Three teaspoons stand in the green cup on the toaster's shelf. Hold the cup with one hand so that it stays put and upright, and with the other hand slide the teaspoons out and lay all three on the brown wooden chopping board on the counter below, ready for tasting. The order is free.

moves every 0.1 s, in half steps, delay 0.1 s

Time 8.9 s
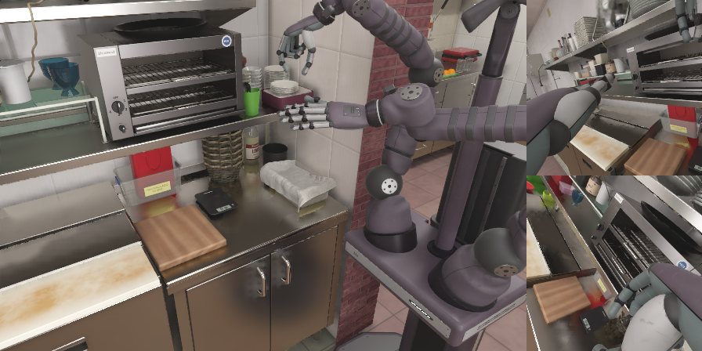C528 R521560525490599498409491540022t515513640i516567640m507534580r491533570l477532562e620566536 L536593481459578547589545503031t561381583i527341610m504330616r482339611l459364596e661565405

R463510536496548514500 L477542614475542508500
R464510537497548515500 L473542611476544510500
R467512538497550515500 L469542609478544510500
R468512540498550517500 L467542605479544512500
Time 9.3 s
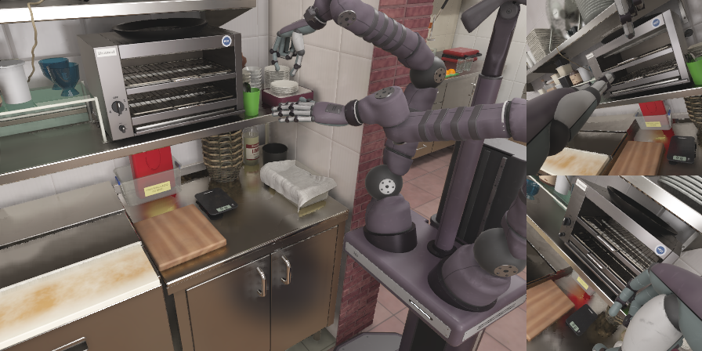C528 R514562532482598500425486565023t515514640i515569640m507535580r491533570l478532563e620565531 L531601501467584543584547472031t561381583i527341610m504330616r482339611l459364596e645562408

R469514542497548518500 L463540603481542511500
R470514543498546520500 L461538600484542512500
R472514547498546520500 L459536596487540513500
R473516549498544520500 L460534593489538513500e380528529
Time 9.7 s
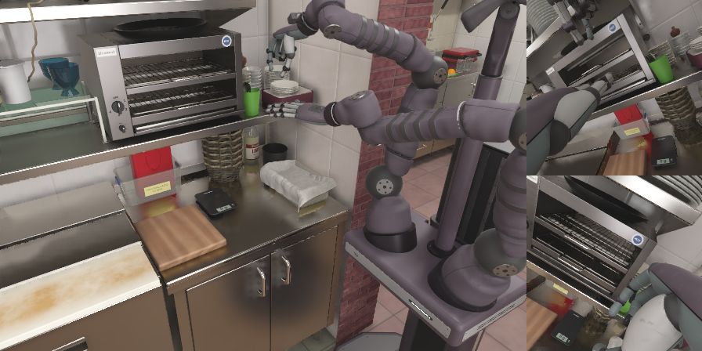C528 R508564539473596505447481582023t515514640i515569640m507535580r491533570l478532563e619564525 L526609518472587541571548448031t561381583i527341610m504330616r482339611l459364596e626562413

R474516550499544522500 L460530589492536514500e375538520
R477518551499542522500 L459528584497534515500
R478518553497542523500 L460524582499530514500e373558510
R480520556497540523500 L461524579502526515500e379566511
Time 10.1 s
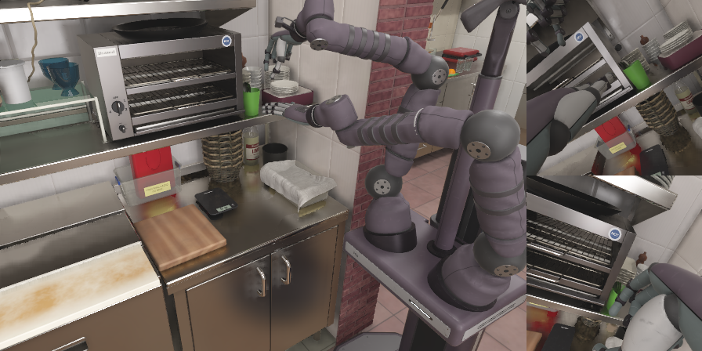C528 R503567548464593511470477593023t515514640i515569640m507535580r491533570l478532563e617563520 L520615533474587542555549433031t561381583i527341610m504330616r482339611l459364596e607567417

R479520559497538523500 L465522579504524514500e387570518
R482522564498538524500 L471524580506522515500e386580516
R481524567498538524500 L475522580508518514500e389588517
R482526568498538524500 L477522579510514513500e396594520
